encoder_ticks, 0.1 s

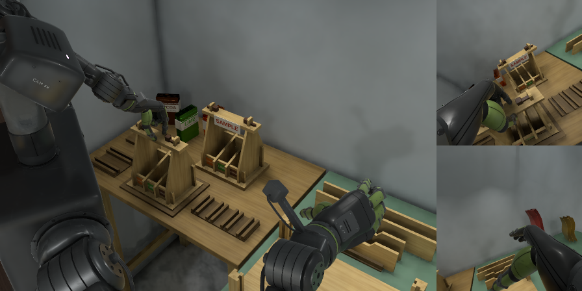R joints 25 58 0 129 -114 53 -117, 474 -208 446, 36 76 -55, 92 -18 35, 96, tips 15 -12 123, 21 106 124, 4 106 125, -13 107 122, -28 104 102. L joints 21 120 -57 138 30 -31 107, 316 424 223, 10 -15 -98, -88 -48 -1, 11, tips 15 -29 124, 15 -66 126, 7 -43 73, -10 -40 66, -21 -39 60. Torso joints 470. Base. Camera 79 -703 1027, 28 75 -60, 93 -37 -4
2328,2707,2051,3513,756,2655,720,96,15,-12,123,21,106,124,4,106,125,-13,107,122,-28,104,102,2292,3418,1400,3616,2389,1693,3263,11,15,-29,124,15,-66,126,7,-43,73,-10,-40,66,-21,-39,60,470,0,0,2048

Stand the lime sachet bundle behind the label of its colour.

2328,2707,2051,3513,755,2655,721,96,15,-12,123,21,106,124,4,106,125,-13,107,122,-28,104,102,2303,3419,1389,3635,2378,1678,3271,11,15,-29,124,15,-67,125,7,-43,74,-10,-40,66,-22,-39,59,470,0,0,2048
